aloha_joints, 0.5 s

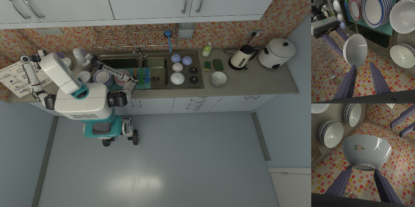R joints 53 13 -55 112 16 -59 108, 561 116 308, 74 63 -23, -4 38 92, 61. L joints 37 47 10 98 96 -93 39, 518 295 337, 48 -75 -46, 2 53 -85, 36. Torso joints 366. Base. Camera -401 -489 1350, 39 0 -92, -4 -100 -2
[0.641, 0.822, 0.176, 1.719, 1.680, -1.620, 0.679, 0.28, 0.918, 0.228, -0.954, 1.951, 0.280, -1.023, 1.891, 0.47, 0.366, 0.000, 0.000, 0.000]

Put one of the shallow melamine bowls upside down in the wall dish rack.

[0.560, 0.832, 0.180, 1.813, 1.682, -1.732, 0.238, 0.28, 1.275, 0.213, -1.031, 1.964, 0.499, -1.503, 1.685, 0.40, 0.365, 0.000, 0.000, 0.000]
